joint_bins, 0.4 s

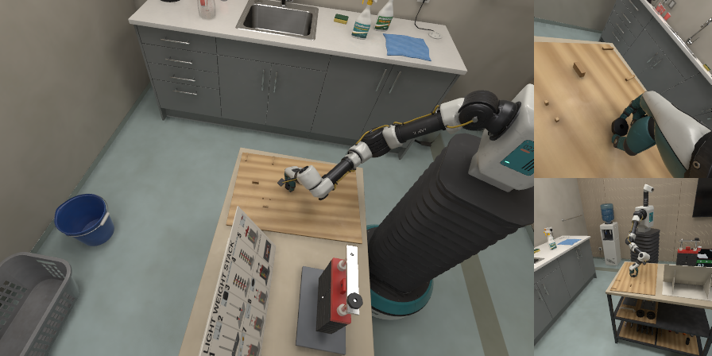R joints 4 42 68 9 -94 117, 274 -641 26, 0 0 -100, -62 -78 0, 18, tips 15 22 124, 15 67 126, 7 43 68, -10 40 60, -21 40 54. Torso joints 410. Base. Camera 971 -377 1048, -53 -29 -80, -56 83 7

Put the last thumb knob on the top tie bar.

124 133 138 134 121 130 8 128 128 128 128 128 128 128 128 126 128 129 127 127 128 126 128 128 128 128
